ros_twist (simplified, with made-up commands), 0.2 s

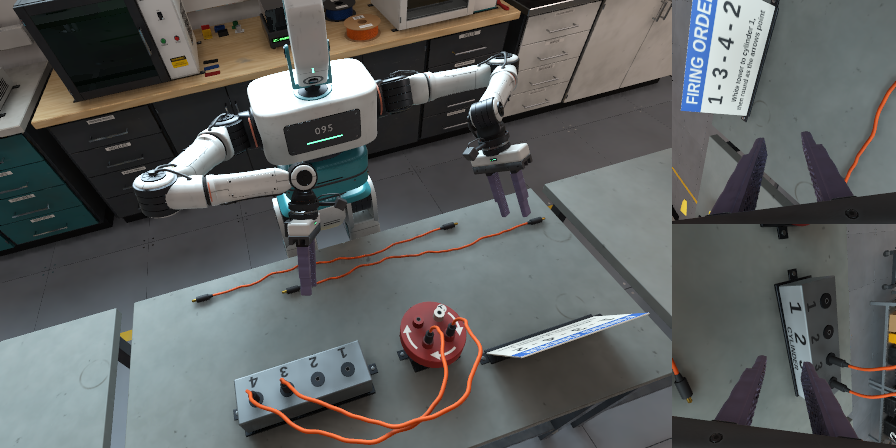R 477 -147 171, 57 -19 -80, 74 -32 60, 44. L 455 403 195, 55 18 -81, -69 -45 -57, 44. Base. Camera 970 -152 951, -64 12 -76, 28 96 -9

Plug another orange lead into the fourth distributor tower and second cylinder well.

right_twist: {linear: {x: -0.117, y: 0.028, z: -0.053}, angular: {x: -0.77, y: 0.52, z: 0.18}}
right_gripper: {position: 0.044}
left_twist: {linear: {x: -0.091, y: 0.181, z: -0.081}, angular: {x: 0.87, y: 0.56, z: -0.19}}
left_gripper: {position: 0.044}
cmd_vel: {linear: {x: 0.000, y: 0.000}, angular: {z: 0.00}}
